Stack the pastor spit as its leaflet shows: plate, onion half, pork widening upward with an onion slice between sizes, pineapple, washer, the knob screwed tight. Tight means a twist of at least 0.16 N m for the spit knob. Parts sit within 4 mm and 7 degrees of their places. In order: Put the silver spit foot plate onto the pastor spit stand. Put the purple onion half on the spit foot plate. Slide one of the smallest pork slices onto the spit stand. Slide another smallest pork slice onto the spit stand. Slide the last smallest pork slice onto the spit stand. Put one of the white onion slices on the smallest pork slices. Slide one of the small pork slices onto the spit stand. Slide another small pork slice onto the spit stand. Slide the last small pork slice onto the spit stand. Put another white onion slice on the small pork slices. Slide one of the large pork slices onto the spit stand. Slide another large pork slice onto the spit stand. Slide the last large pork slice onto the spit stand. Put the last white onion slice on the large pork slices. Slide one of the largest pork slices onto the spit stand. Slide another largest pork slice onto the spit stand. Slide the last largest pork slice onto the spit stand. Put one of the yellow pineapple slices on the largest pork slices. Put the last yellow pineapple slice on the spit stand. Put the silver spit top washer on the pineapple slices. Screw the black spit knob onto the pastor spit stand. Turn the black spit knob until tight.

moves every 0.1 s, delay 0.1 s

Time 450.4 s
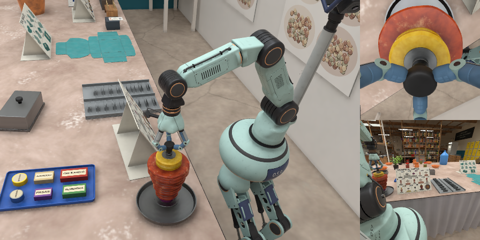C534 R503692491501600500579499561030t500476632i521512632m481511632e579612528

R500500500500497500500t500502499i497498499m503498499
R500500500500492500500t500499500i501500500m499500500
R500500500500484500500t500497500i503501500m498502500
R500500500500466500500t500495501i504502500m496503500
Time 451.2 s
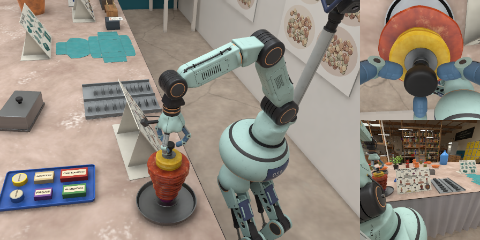C534 R503692491500600500507500600045t500469632i527516632m474515632e579612528

R499500500500443500500
R499500500500443500500
R500500500500443499500
R500500500500443499500
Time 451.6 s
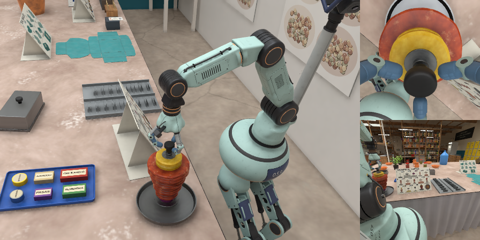C534 R502692491500600500429500570046t500469633i527516632m474515632e579612528

R500500500500443500500
R500500500500442500500
R500500500500443500500
R500500500500442499500
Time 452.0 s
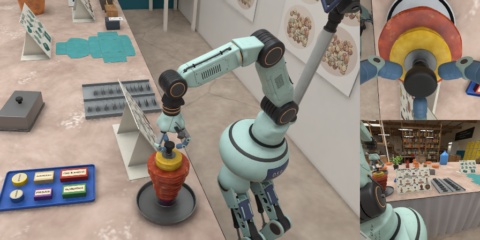C534 R502692491500600500401500490046t500469633i527516632m474516632e579612528

R500500500500442499500
R499501500499442500500
R500500500499442500500
R500500500500442500500
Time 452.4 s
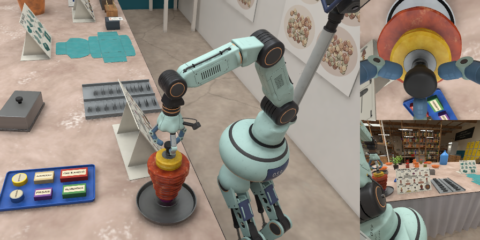C534 R502692491500600500435500424046t500469633i527516632m474515632e579612528

R500500500500442500500
R500500500500443500500
R500500500500444500500
R500500500500443500500
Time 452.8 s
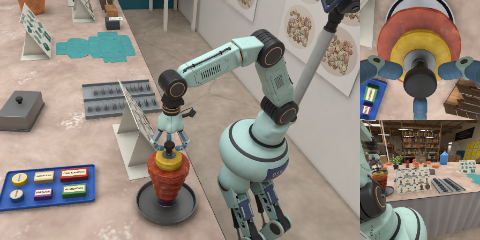C534 R502692491500600500528500404046t500469633i527516632m474516632e579612528

R500500500500443500500
R500500500500443500500
R500500500500443500500
R500500500500443500500
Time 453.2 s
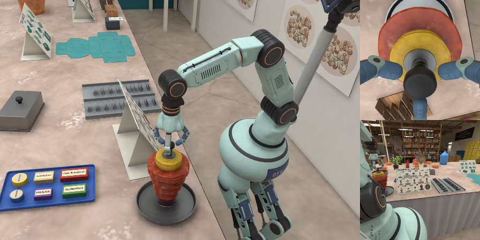C534 R502692491500600500587500451046t500469633i527516632m474516632e579612528

R500500500500446500500
R500500500500466500500
hold
hold
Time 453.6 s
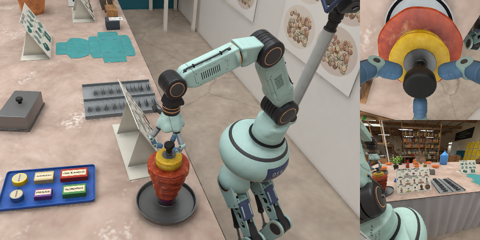C534 R502692491500600500598500521046t500469633i527516632m474516632e579612528

hold
R500500500500501500500t500503500i496498500m504498500
R500500500500502500500
R500500500500506500500t500506500i496498500m504498500
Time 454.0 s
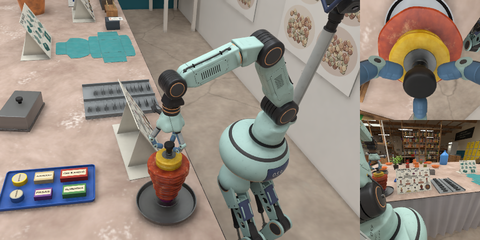C534 R502692491500600500598500520040t500472633i524514632m476514632e579612528

R500500500500513500500t500505500i496497500m504497500
R500500500500529500500t500504500m504497500
R500500500500545500500t500498500i496498500m499500500
R500500500500552500500t500500499i498499499m502499499
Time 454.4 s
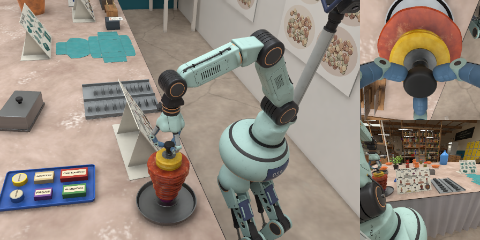C534 R502692491500600500599500488034t500475633i522512632m479513633e579612528

R500500500500554500500t500504497i493497496m507496496
R500500500500554500500t500508496i489494493m512493493
R500501500500554500500t500509496i488494493m512492493
R500500500500554500500t500508496
